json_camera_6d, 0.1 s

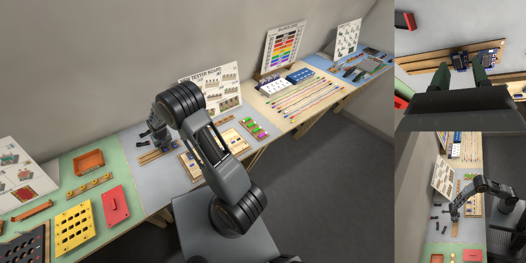R -186 76 822, 0 60 80, 86 -41 31, 47. Base. Head -19 53. Camera 746, 0 -61 -80
{"arm": {"position": [-0.186, 0.076, 0.822], "rotation": [-0.514, -0.685, 0.516, 0.857, -0.408, 0.314], "gripper": 0.047}, "base": [0.000, 0.000, 0.000], "head": [-0.329, 0.921]}

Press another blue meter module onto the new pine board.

{"arm": {"position": [-0.186, 0.078, 0.824], "rotation": [-0.515, -0.685, 0.516, 0.857, -0.407, 0.315], "gripper": 0.047}, "base": [0.000, 0.000, 0.000], "head": [-0.329, 0.921]}
